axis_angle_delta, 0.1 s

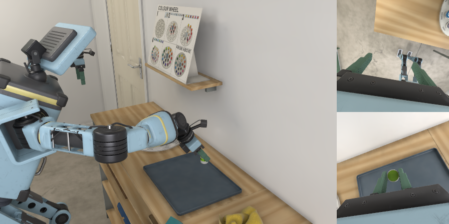R 668 -404 81, 59 -8 -80, -14 -99 0, 31. L 348 346 263, 0 0 -100, 0 -100 0, 110. Base. Camera 100 -1290 717, 39 83 -39, 90 -44 -4

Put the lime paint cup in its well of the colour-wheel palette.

right position: 0.6 5.3 0.0; rotation: -0.01 0.01 1.00 1.8; gripper: 0.0
left position: 0.0 0.0 0.0; rotation: -0.17 -0.98 0.08 0.1
base: 0.0 0.0 0.0
